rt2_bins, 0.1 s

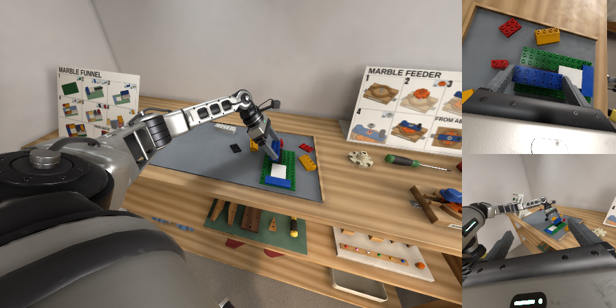R 370 -212 1134, 18 98 -10, 98 -18 1, 110. L 573 272 856, 29 -59 -75, -90 -44 0, 95. Base. Head 43 40. Camera 103 58 1238, 56 52 -64, 68 -74 0

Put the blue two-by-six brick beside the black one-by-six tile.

0 128 128 128 128 128 128 0 128 128 128 128 128 128 58 128 128 128 128 128
